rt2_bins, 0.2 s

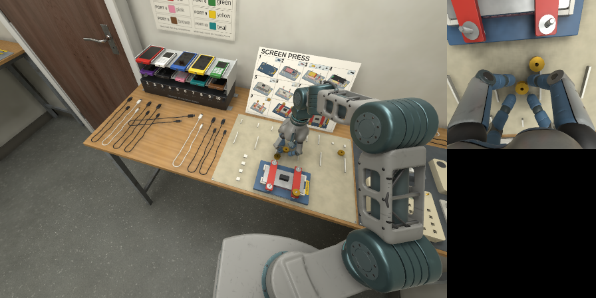R 549 -25 26, 0 0 -100, 87 50 0, 38, tips 0 -29 158, 28 0 158, 0 28 158, -28 0 157. Base. Camera 13 173 690, 59 8 -80, 13 -99 0

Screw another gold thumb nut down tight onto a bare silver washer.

0 128 128 124 128 128 128 194 128 128 128 128 128 128 128 128 128 128 128 128 128 128 128
